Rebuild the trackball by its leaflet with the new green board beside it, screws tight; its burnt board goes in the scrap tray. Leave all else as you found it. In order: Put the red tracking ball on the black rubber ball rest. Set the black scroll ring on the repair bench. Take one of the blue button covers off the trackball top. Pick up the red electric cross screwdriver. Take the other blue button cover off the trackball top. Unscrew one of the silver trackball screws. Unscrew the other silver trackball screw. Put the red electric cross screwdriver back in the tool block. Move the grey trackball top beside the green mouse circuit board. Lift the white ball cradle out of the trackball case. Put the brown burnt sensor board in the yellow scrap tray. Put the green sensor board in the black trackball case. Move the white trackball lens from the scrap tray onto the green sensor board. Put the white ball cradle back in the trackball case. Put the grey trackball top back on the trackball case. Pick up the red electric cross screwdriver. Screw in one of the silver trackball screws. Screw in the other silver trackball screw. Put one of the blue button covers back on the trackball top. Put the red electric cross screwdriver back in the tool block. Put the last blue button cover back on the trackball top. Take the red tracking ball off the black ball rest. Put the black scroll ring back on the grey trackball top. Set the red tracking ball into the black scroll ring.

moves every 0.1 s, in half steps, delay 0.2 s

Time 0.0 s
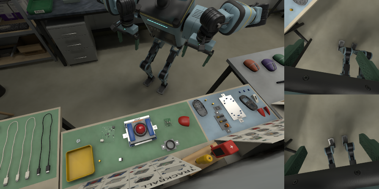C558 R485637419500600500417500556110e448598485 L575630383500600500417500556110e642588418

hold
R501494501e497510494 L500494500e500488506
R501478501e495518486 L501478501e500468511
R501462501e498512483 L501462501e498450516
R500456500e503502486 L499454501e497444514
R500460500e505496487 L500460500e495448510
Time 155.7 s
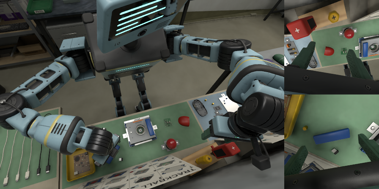C558 R472673274501600500547500588107e398607295 L566618279500600500402500520067e590588348

L459508511500536503500e499498501
L461518511501536501500
L464526512500538500500
L467534509500538500500
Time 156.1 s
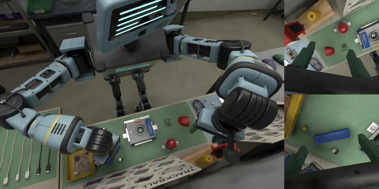C558 R472673274501600500547500588107e398607295 L557619281500600500411499545067e589588347

L471542508500536500500
L474550508499536501500
L477562508499536501500
L481570506500536500500e511530495
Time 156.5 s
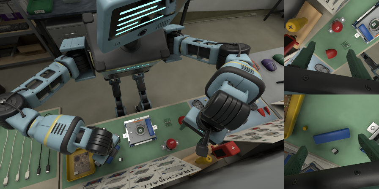C558 R472673274501600500547500588107e398607295 L550627283500600500427500568067e591592346

L483580505500536500500e510532493
L487588504500536500500e512540492
L491594503500536500500e513546493
L494596503499534501500
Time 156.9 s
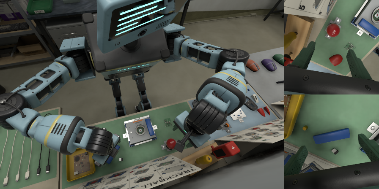C558 R472673274501600500547500588107e398607295 L546643284500600500448500585067e594600344

L497580503499526501500
L499558501500518500500
L500530500500510500500
R500500500 L500510500
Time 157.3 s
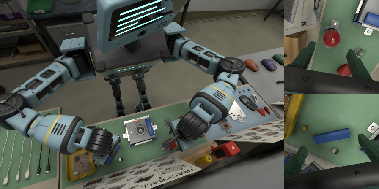C558 R472673274501600500547500588107e398607295 L545662285500600500468500595067e596609343

L500500500
hold
R500502500
R500514500
R500526500
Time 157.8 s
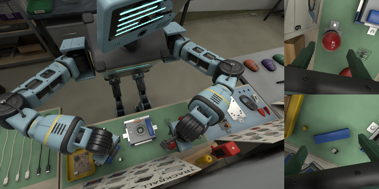C558 R472673274501600500547500588107e398607295 L545664285500600500471500596067e596610343

R500530500
R501526501
R501528501
R500530500
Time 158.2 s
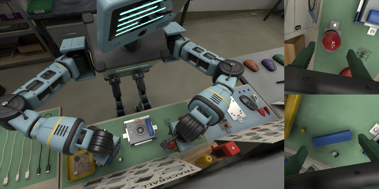C558 R472678274501600500548500588107e399610294 L545664285500600500471500596067e596610343

R500528500
R500518500
R500508500
hold
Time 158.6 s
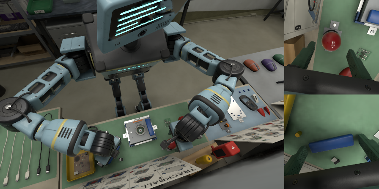C558 R472684274501600500547500588107e399612294 L545664285500600500471500596067e596610343

hold
R500500500500500500472
hold
hold
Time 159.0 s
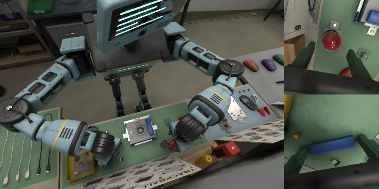C558 R472684274501600500547500588103e399613294 L545664285500600500471500596067e596610343

hold
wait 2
R500486500
R500468500
R503450503500496500500e500468506
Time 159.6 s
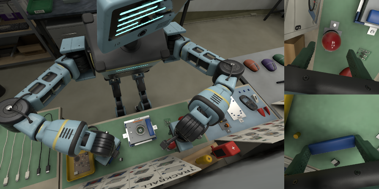C558 R472684274501600500547500588091e399612294 L545664285500600500471500596067e596610343

R508440509500490500500e503464506
R516442520501482501500
R525454529501474501500
R530468532500466500500
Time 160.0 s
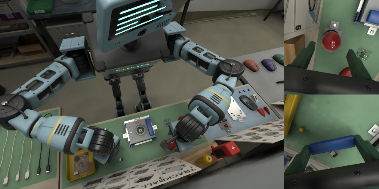C558 R473673275501600500543500590091e399606295 L545664285500600500471500596067e596610343

R531484534500462500500
R533494538500462500500
R537498542500462500500
R540500545500462500500
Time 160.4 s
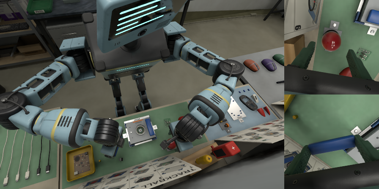C558 R479667282500600500519500598091e404604294 L545664285500600500471500596067e596610343

R538500544501462499500
R538500544501464499500e536494494
R537500542500466500500e537490496
R531500534500472500500
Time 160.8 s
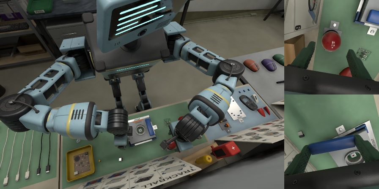C558 R488667292501600500490500600091e412603292 L545664285500600500471500596067e596610343

R523500525501478499500
R511500512501488499500
hold
R500500500
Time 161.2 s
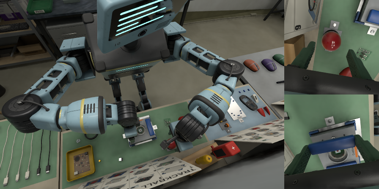C558 R494667298501600501471500596091e417603291 L545664285500600500471500596067e596610343

hold
hold
R499516501
R499530501
R499530501
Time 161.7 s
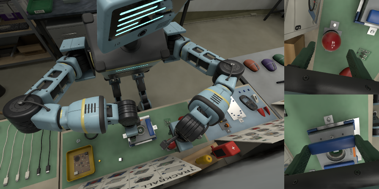C558 R494667298501600501471500596091e417604291 L545664285500600500471500596067e596610343

R500522500
R500518500
R500514500
R500512500
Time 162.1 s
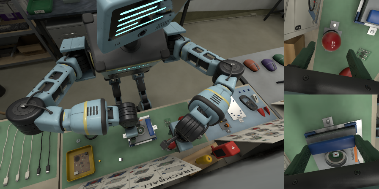C558 R493673299501600501471499596091e417607291 L545664285500600500471500596067e596610343

R500512500
hold
R500504500
hold
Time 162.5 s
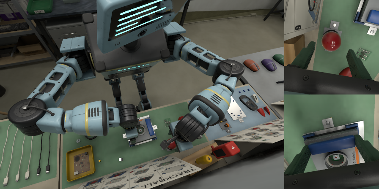C558 R493676299501600501471500596091e417608290 L545664285500600500471500596067e596610343

hold
R500508500500500500500
R500514500
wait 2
R500504500
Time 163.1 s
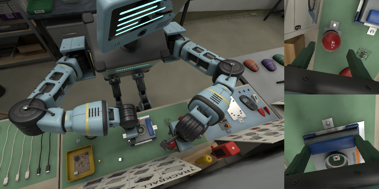C558 R493676299501600500471500596091e417608290 L545664285500600500471500596067e596610343

R500496500
R500494500
hold
R501496501
hold
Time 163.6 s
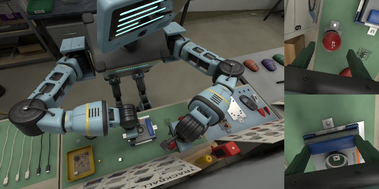C558 R493675299501600501471500596091e417608290 L545664285500600500471500596067e596610343

hold
R500504500
R500508500500500500513
hold
hold
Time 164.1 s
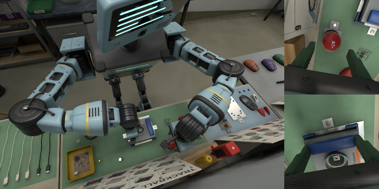C558 R493676299501600500471500596094e417608290 L545664285500600500471500596067e596610343

hold
hold
hold
hold
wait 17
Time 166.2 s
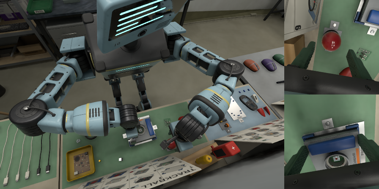C558 R493676299501600500471500596104e418608290 L545664285500600500471500596067e596610343

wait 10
R500486500 L500516500
R497472500e493482504 L500532500
R483462499e477476508 L501550501
R466460502500502500482e461476511 L500556500
R453470503500514500500 L499544501
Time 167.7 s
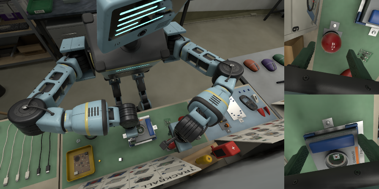C558 R493672299501600500471500596104e416605291 L545669284500600500471500596067e596613343

R446482501500526500500 L500522500500500500472
R439492502500534500500 L500508500
R432496501500536500500
R425498502500538500500
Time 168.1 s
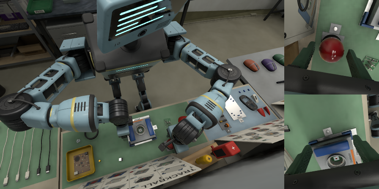C558 R482667299501600500484500599086e404603294 L545677285500600500471500596053e596616342

R419498502501538501500e420500534
R415498500501536501500
R415500500501536501500
R419502502500536500500
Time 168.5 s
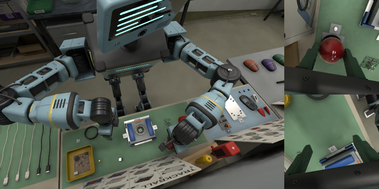C558 R466666299501600500512500599086e386604301 L545677285500600500471500596050e596616342

R425504502500536500500
R433510502501534501500
R442516502501530501500
R456528500500518503500
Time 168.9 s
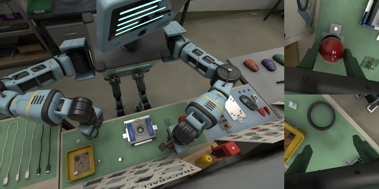C558 R449667300501600500538500593086e371609312 L545677285500600500471500596050e596616342

R469534499
R484524501
hold
hold
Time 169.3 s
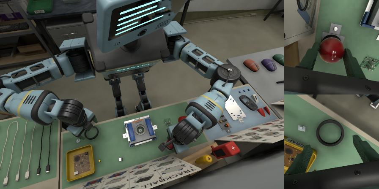C558 R440673300500600500548500588086e365614316 L545677285500600500471500596050e596616342

hold
R499514499e500500500
R499528499e501500499
R500530500
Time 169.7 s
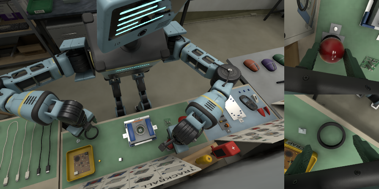C558 R440674300500600500548500588086e365614316 L545677285500600500471500596050e596616342

R501526501
R500528500
R500530500
R500526500
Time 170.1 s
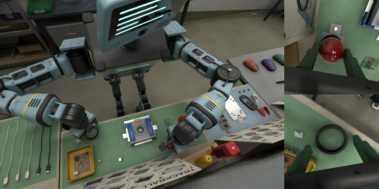C558 R440680300500600500548500588086e366615316 L545677285500600500471500596050e596616342

R500516500
R500508500
hold
hold
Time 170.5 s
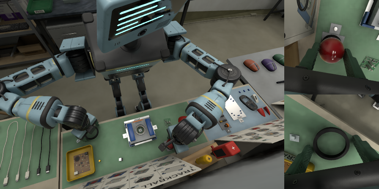C558 R440684300500600500548500588086e366616315 L545677285500600500471500596050e596616342

R500500500500500500473
hold
hold
hold
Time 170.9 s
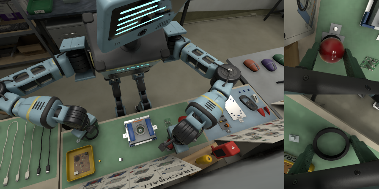C558 R440684300500600500548500588071e366616315 L545677285500600500471500596050e596616342

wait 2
R500488500
R500474500
R506458500500498500500
R514448500500494500500
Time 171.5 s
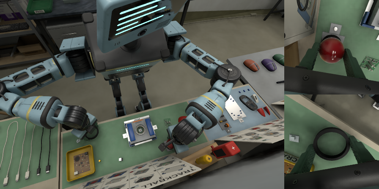C558 R440682300500600500548500588071e366616316 L545677285500600500471500596050e596616342

R537444501500488500500
R559450502500482500500e549462459
R572464501500476500500e562458453
R576478502500468500500e572466451
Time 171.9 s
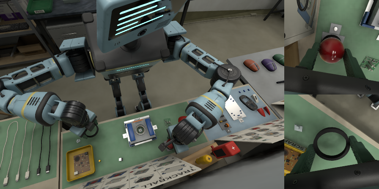C558 R446672300500600500542500591071e371610311 L545677285500600500471500596050e596616342

R583490504500466500500e579472450
R592496504501466499500
R600498502501466499500
R602498503500466500500
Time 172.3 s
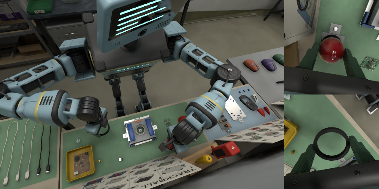C558 R463667301500600500520500598071e389603300 L545677285500600500471500596050e596616342

R603500505499466499500e604488468
R602500503499466499500
R600500502500466500500
R595500502500468500500
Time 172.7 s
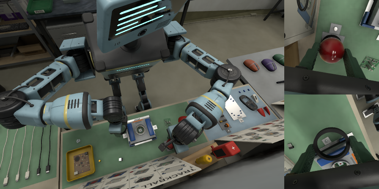C558 R485667302500600500494500600071e412601293 L545677285500600500471500596050e596616342

R576500502499474499500
R555500503499482499500
R528500501
hold
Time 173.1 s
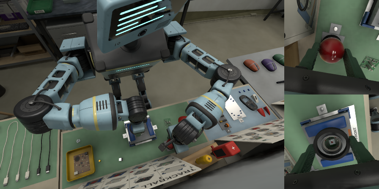C558 R503667302500600500473500596071e429603291 L545677285500600500471500596050e596616342

R500500500501500499500
hold
hold
R499514499499498499500
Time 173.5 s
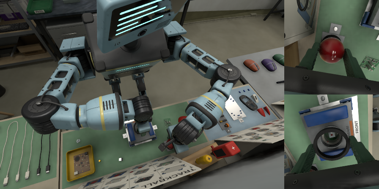C558 R506667303500600500471500596071e430603291 L545677285500600500471500596050e596616342

R499526499e499506499
R497528500
R499520499
R500520500
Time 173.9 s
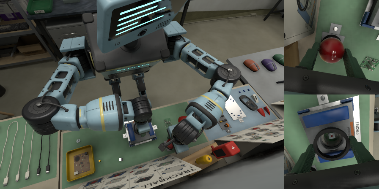C558 R505671302501600500470500595071e430604291 L545677285500600500471500596050e596616342

R500520500
R500516500
R500514500
hold
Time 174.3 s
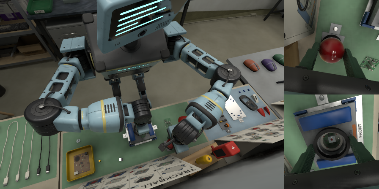C558 R505675302501600500470500596071e430606290 L545677285500600500471500596050e596616342

hold
R500502500500500500513
hold
R500502500
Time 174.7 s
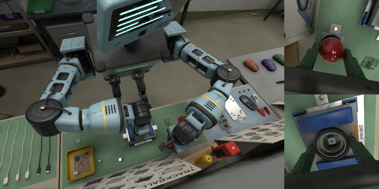C558 R505676302501600500470500595072e430607290 L545677285500600500471500596050e596616342

hold
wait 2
R500478500
R500452500 L500498500
R499438499 L500486500
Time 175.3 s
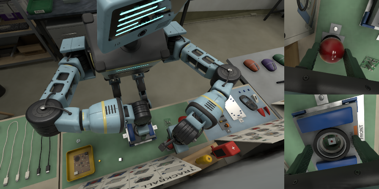C558 R505676303501600500470500595084e430606290 L545677285500600500471500596050e596616342

R490438498 L499470499e500480503
R465438497e460464510 L491452503e494468503
R438440495 L480440508
R418454495 L451442521
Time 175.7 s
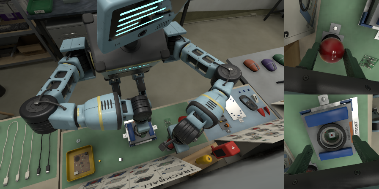C558 R504663302501600500470500595084e426600292 L545673285500600500471500596050e596613343

R404476494 L422458534
R400484492 L404474541
R398486494e396506529 L398488543e454480474
R398486494e397506536 L399498545
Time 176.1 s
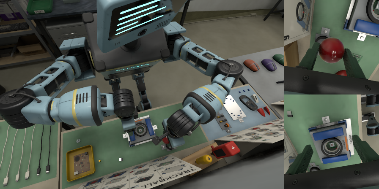C558 R486655301501600499470501595084e405598295 L533662290500600500471500596050e590608340

R398486494e400512542 L405500542501498501500
R403488493e408518545 L422498534
R408488493e418520547 L444500525
R427490495 L471500513
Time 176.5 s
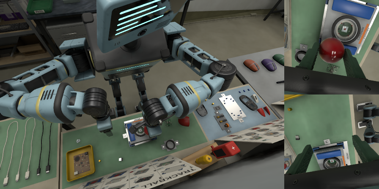C558 R464652299501600499470501595084e384601304 L512662299500600500470500595050e579605335

R446492495 L491500505
R470496498
hold
hold
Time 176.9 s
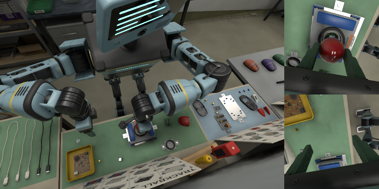C558 R449650298501600499470501596084e373604311 L506662301500600500470500595050e577604334

hold
L500516500500502500500
L500534500
L500538500
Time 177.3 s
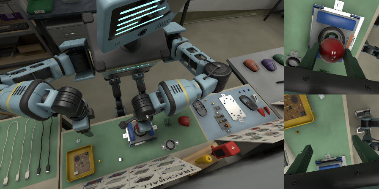C558 R449650298501600500470501595084e373604311 L506662301499600500470500595050e577605334

L499530499
L499524499
L500520500
L501518501
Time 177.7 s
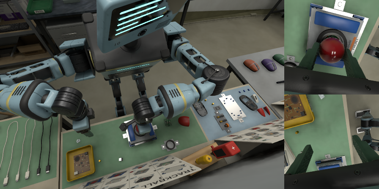C558 R449650298501600500470501596084e373604311 L506669301499600500471500596050e577609333

L500516500
L500510500
hold
hold
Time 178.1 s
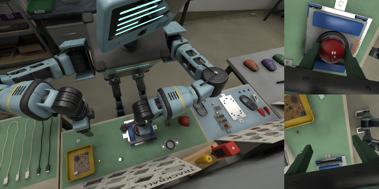C558 R449650298501600500470501596084e373604311 L506673301500600500471500596050e577611333

L500504500500502500514
hold
hold
hold
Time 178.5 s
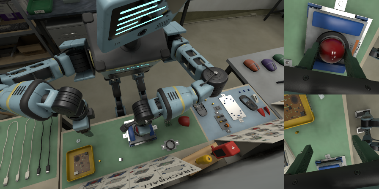C558 R449650298501600500470501596084e373604311 L506673301500600500472500596064e577611333

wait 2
L501478499
L501452499501500501516
L500436500e500460508
L503432503e497458508
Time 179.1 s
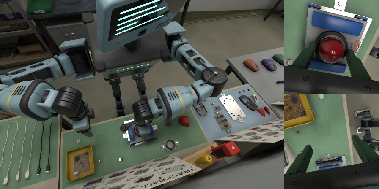C558 R449650298501600500470501596084e373604311 L506670301499600500472500596064e577609333

R500500500 L515420516
L531416534
L552434553
L567462569500500497500
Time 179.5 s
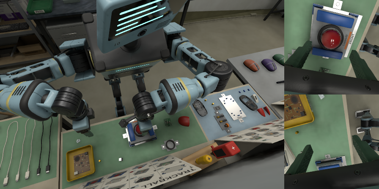C558 R449650298501600500470501596084e373604311 L508654304499600500472499596080e581600337

L571480576e577484553
L570490574e576490558
L559494563e561496550
L544498547
